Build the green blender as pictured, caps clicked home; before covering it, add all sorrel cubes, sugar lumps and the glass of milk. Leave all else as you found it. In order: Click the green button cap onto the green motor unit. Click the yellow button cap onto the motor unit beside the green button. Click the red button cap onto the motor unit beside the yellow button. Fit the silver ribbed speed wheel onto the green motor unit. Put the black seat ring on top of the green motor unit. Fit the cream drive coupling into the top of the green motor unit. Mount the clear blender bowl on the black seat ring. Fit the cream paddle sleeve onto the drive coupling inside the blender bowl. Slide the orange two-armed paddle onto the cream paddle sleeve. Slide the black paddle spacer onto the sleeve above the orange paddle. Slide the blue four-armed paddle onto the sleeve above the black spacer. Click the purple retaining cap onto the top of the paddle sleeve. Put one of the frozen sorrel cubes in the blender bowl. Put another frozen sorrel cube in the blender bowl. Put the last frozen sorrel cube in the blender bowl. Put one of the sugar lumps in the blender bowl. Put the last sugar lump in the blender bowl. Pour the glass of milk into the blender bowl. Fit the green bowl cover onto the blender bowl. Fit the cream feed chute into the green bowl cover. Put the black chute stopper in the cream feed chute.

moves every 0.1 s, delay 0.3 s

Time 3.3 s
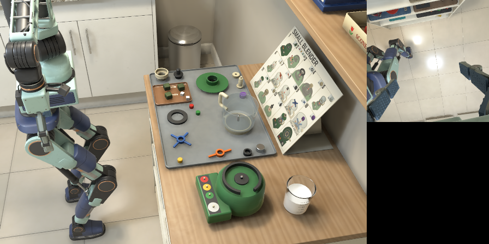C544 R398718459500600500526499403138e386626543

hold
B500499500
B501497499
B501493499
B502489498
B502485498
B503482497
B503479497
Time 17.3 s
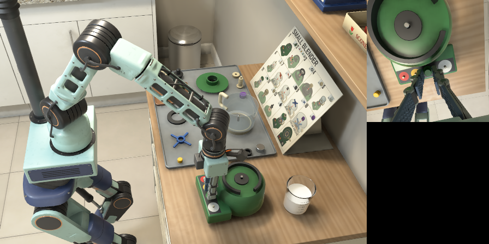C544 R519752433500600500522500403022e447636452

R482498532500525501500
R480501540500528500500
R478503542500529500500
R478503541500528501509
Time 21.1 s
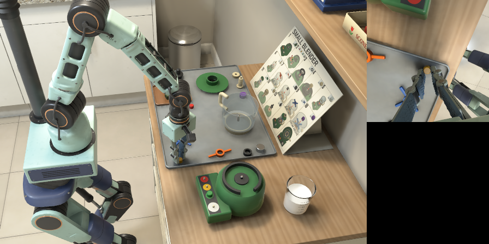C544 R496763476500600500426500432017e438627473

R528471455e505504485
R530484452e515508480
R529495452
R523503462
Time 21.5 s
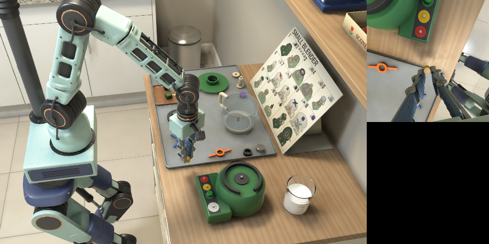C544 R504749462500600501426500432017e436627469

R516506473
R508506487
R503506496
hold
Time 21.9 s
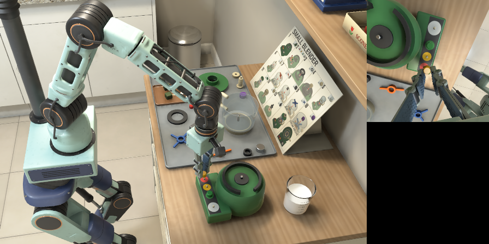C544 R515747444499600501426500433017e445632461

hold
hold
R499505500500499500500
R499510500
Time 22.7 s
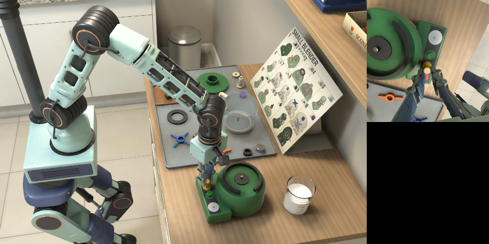C544 R517752442500600500427500432017e447633460

R500508500
R500509500
R500512500
R500514501
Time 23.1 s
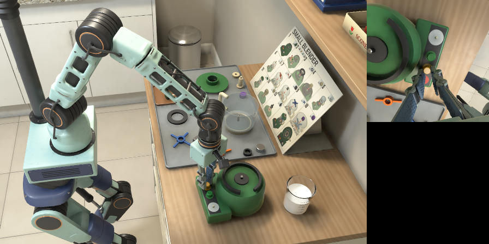C544 R517754442500600500427500432017e448634460

hold
hold
R500509501
R500503501
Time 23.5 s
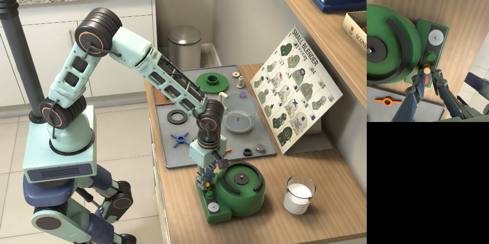C544 R517755442501600499427500432017e448634460

R500501500
R500500500501500500510
R500500500500500500505
hold
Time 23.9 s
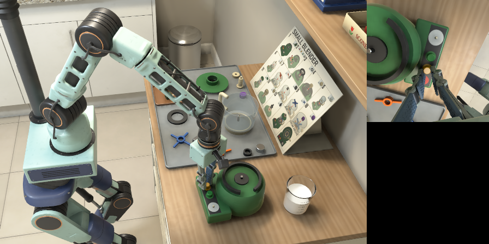C544 R517754441500600500427500432016e448634460

hold
R500498500
R500490502
R500481506
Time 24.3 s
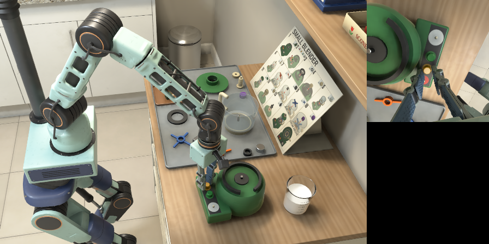C544 R517755442500600500427500432022e448634460

R498478521
R497481538
R495492551
R495502556500500500510
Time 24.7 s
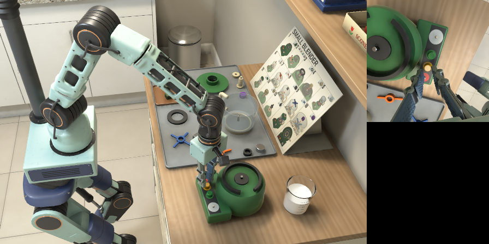C544 R516749444500600500427500432022e444631463

R494506559
R494506558
R495506558e502500512
R495507559
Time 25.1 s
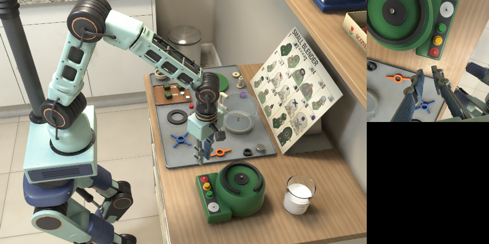C544 R514747466500600500427500432028e441629471

R494507558
R494506560
R495506559
R495507559500500500500
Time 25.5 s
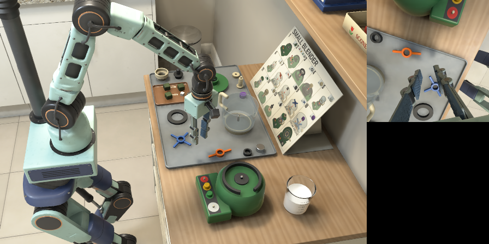C544 R512749492500600499427500432032e443629478

R495507559
R494507559
R495506557
R495506552
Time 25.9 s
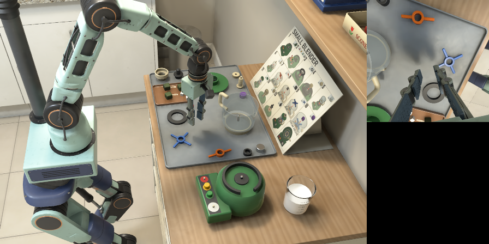C544 R510752518500600499427499432032e448632487

R496506539e511509515
R498506526e509508509
R499505513
R500505504
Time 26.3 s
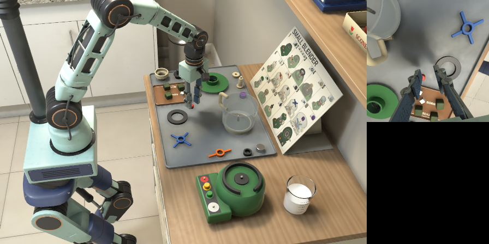C544 R507755541500600499427499432032e453636496

hold
hold
hold
hold
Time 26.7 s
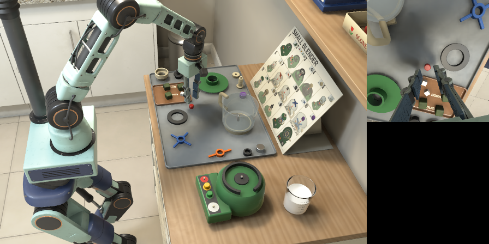C544 R507757546500600499427500432032e455638498

R500506500
R501512500
R501516501500501500500
R500516501
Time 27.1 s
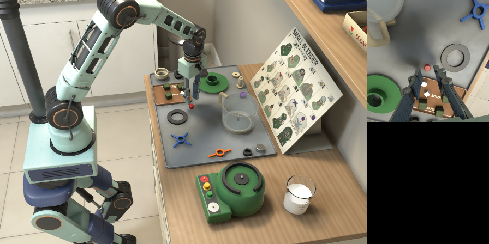C544 R507758546500600500427500432032e455638498

R500513500
R500509499
hold
hold
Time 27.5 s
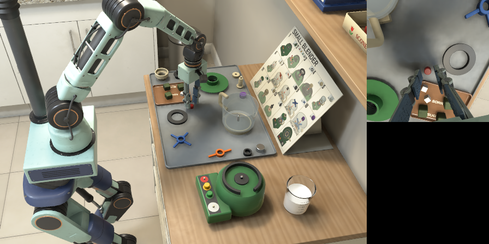C544 R507765547500600500426500432032e458640500

hold
R500500500500500500468
hold
hold
hold
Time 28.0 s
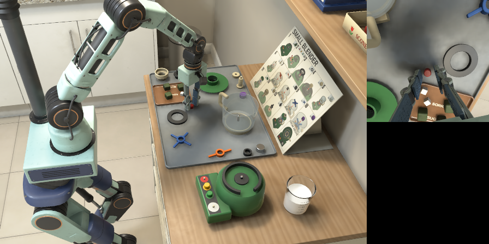C544 R507765546500600500426500433032e458641500

hold
hold
hold
hold
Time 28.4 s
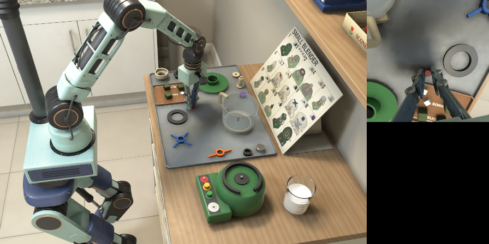C544 R507765546500600500426500433017e458641500

R501491497
R502482490
R503480473500503500500
R503484456500505500500
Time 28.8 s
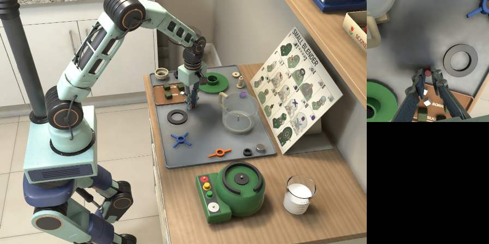C544 R508764546500600500426500433016e457640499

R505487446500506501500
R506490440500507501500
R506493439500508500500
R505494439499507500500
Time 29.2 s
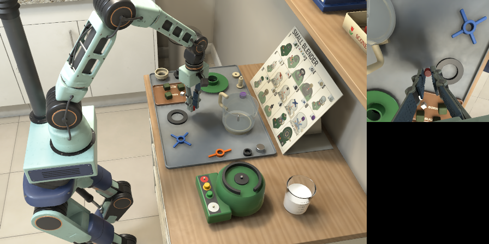C544 R509757529500600500422500437016e451634491

R505493439499507500500
R506493441499507501500e493496479
R506493439499507501500
R506493439500507500500
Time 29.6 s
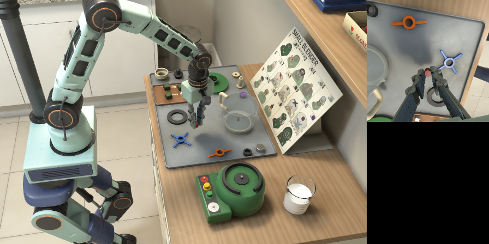C544 R511754502501600500416501446016e445630481

R506493439500507500500
R506493440499507500500
R506494442499507500500
R505495446499506500500
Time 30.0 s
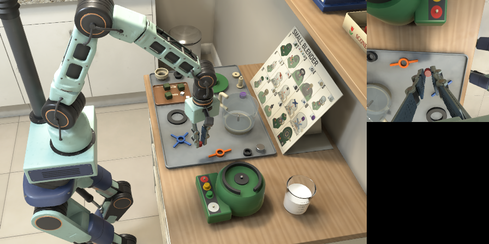C544 R514750475500600501410500456016e443629473

R504497457499505500500
R503499469
R501502485499501500500
R500504496
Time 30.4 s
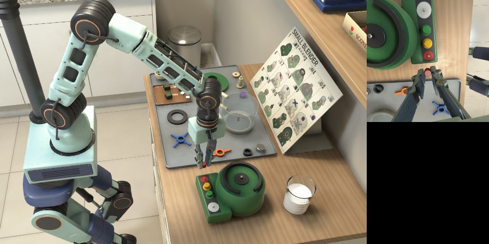C544 R516748452500600500407500464016e444631466

R500503501
hold
hold
R500505500
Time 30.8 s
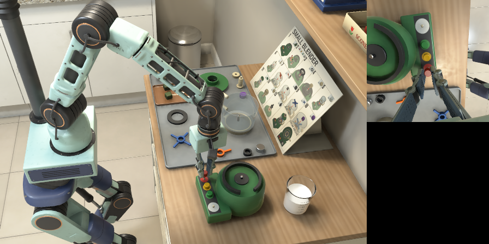C544 R516749448500600500406499465016e445631465

R500510499501501499500
R500511499
R500509500
R500508500
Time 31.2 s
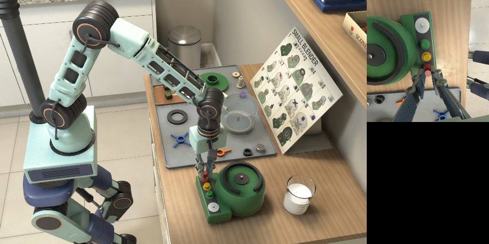C544 R516751448500600500406500466016e446632465

R500509500
R501512501
R501513500
R501512501
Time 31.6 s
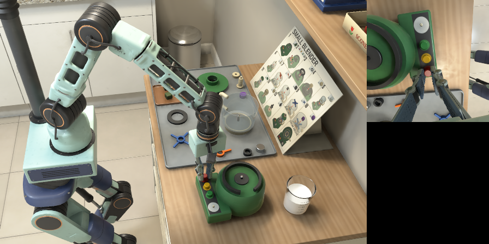C544 R516754448501600500406501466016e447632464

R501515501
hold
hold
R501509500
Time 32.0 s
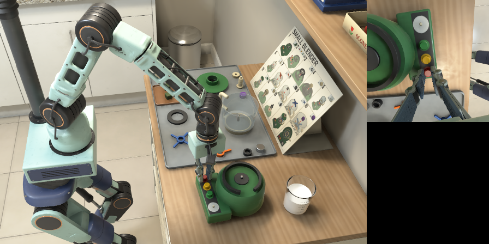C544 R516755448501600500406501466016e448633464

R500504500
R500502500
R500500500500500500510
R501500500500500500505
hold
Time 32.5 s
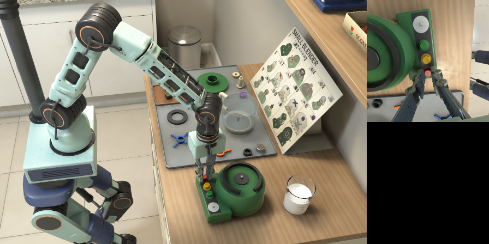C544 R516755448501600500406501466016e447633464

hold
R500498500
R500488500
R502476502
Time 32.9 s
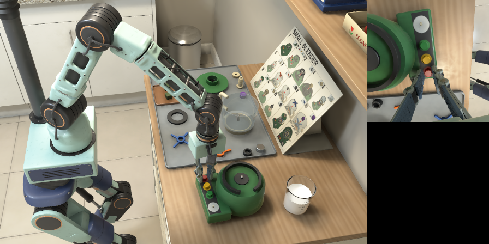C544 R516755448501600500406501466022e448633464

R512465509
R524463519
R538474529e516507504
R546489537
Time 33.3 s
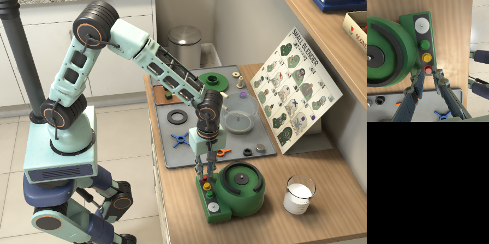C544 R517747449501600500406501466022e444631466

R550502540
R551509541500500500515
R549516539
R547522537
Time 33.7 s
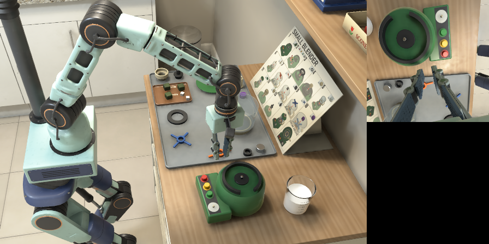C544 R534738462500600500406500466022e455636469

R545527536
R542528533500501499500
R534525527
R525520519
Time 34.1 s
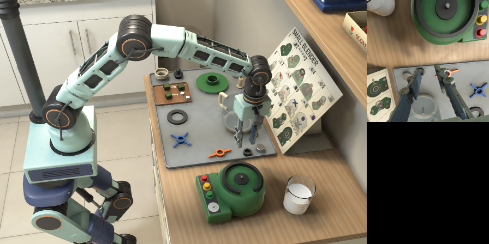C544 R555745479499600500406500466037e474652475

R513512509
R504508502
R500504500
hold
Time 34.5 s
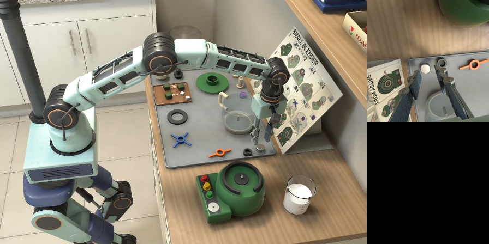C544 R568754489500600500406500467037e484665480

hold
hold
R499506500500499500500
R499513501
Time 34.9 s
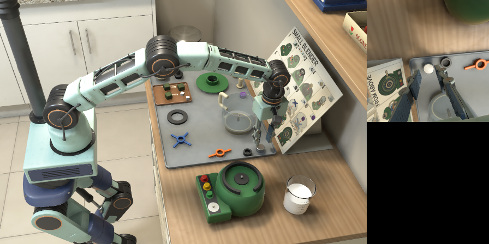C544 R569756489500600500406500467037e484665480

R499517501
R499517500
R499514500
R500509500
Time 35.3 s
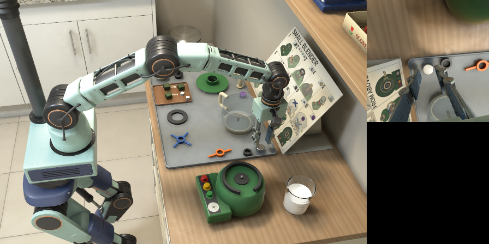C544 R568760490500600500406500466037e485666480

R500505500
hold
hold
R500499500500500500464
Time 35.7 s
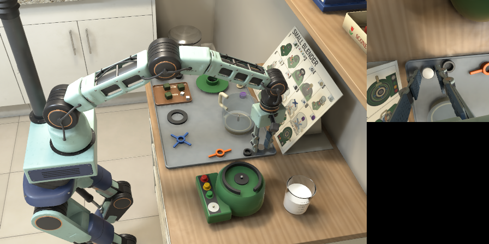C544 R568765490500600500406500466037e485668480

hold
hold
hold
hold
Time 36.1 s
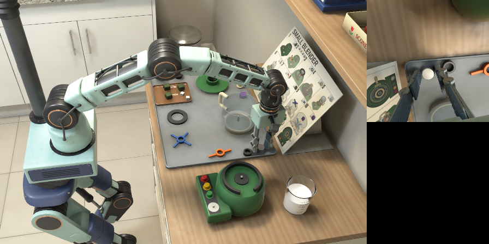C544 R568765490500600500406500466031e485668480

hold
hold
hold
R498490498
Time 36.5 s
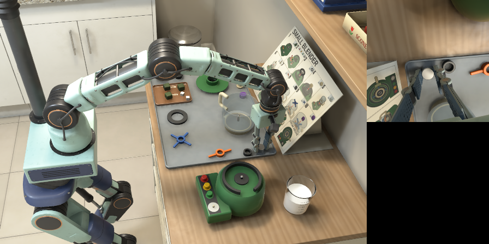C544 R568765490500600500406500466028e485668480

R496479494500498500500e494489493
R489468484500491500500
R483463473500483501500
R477459465500477501500
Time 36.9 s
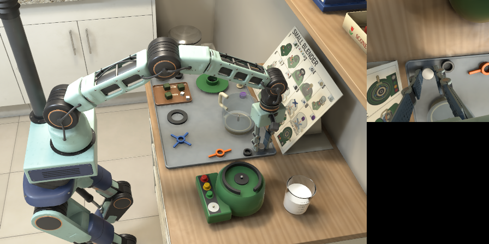C544 R567760489501600500406501465028e484665479

R473462461500476501500
R471463458501474501500
R471466457501474501500
R471472454500473501500
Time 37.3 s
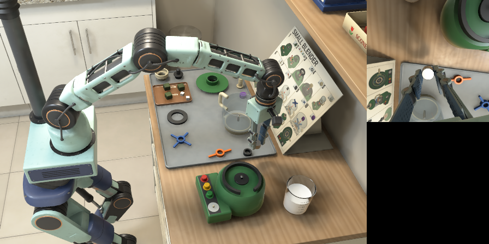C544 R558744474501600500422500438028e473651470

R470478454500472501500
R469486454500472501500
R469494454500472500500
R470502455500472500500
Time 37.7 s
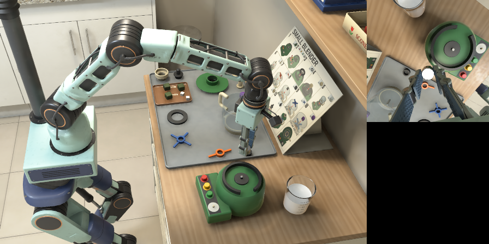C544 R545731455500600500453500412028e460641461

R470507455500472501500
R472511458500472501500e483497480
R475514464500474500500
R481521472500482500500
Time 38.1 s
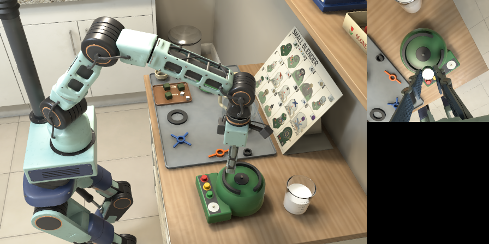C544 R531731435500600500494500400028e449637453

R488526482500492500500
R494528492
R497527497499499500500
R500519500
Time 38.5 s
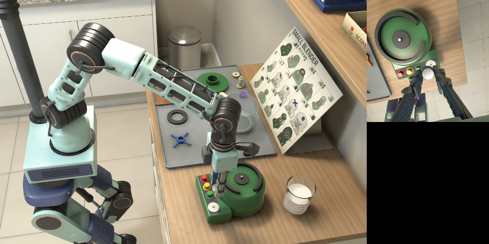C544 R523740422500600501520501402028e446637446

R501510500
R500504501
hold
hold
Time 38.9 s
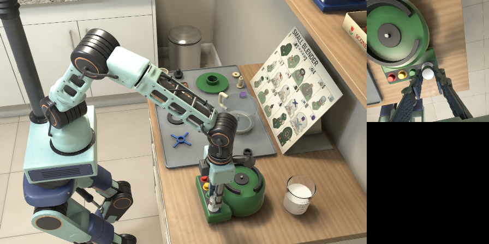C544 R522748422500600500521500402028e448639445

R500500500
hold
R500505499
R499509499501501500500
R499511500
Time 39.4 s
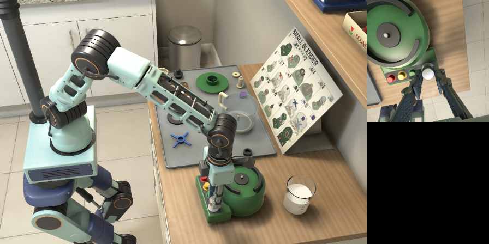C544 R522749422500600500521500402028e448639445

R500509500500500500500
R500508500
R500508500
R500507500
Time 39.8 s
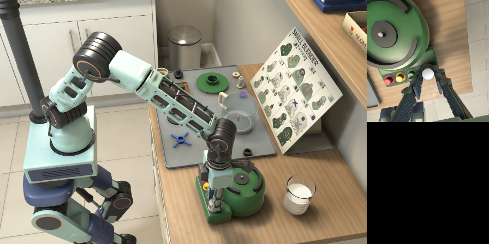C544 R522753422500600501521501402028e449640443

R500511500
R500514500
R499516500
R499516500
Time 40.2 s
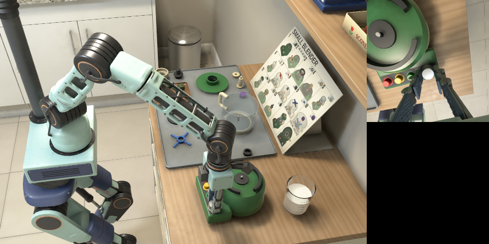C544 R522754422500600500521500402028e450641443

hold
hold
R500509500
R500504500
R500501500
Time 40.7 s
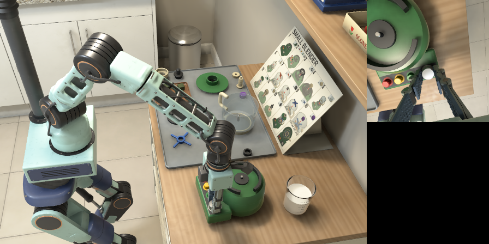C544 R522754422501600500521500402028e450641443

R500500500501500501510
R500500500501500501506
hold
R500499500
